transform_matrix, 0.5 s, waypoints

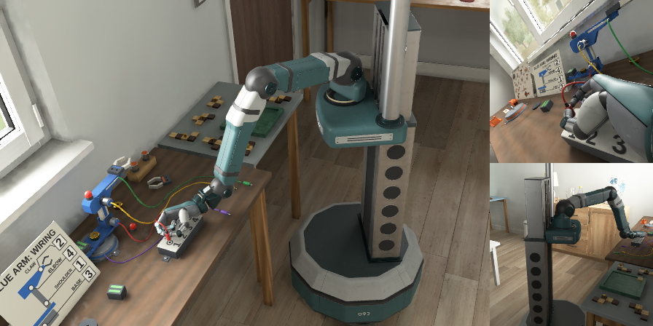R 649 461 784, 27 91 -31, 96 -28 2, 3, tips 19 33 108, 18 56 109, 7 46 62. Base. Camera 294 1569 1896, 7 -79 -61, -100 -1 -9
matrix: 0.063 0.960 0.271 0.649 0.302 -0.277 0.912 0.461 0.951 0.025 -0.307 0.784; gripper: 0.003; thumb: 0.019 0.033 0.108; index: 0.018 0.056 0.109; middle: 0.007 0.046 0.062
base: 0.000 0.000 0.000

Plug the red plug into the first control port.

matrix: 0.007 0.961 0.275 0.651 0.366 -0.259 0.894 0.457 0.931 0.094 -0.354 0.777; gripper: 0.000; thumb: 0.018 0.043 0.102; index: 0.020 0.044 0.103
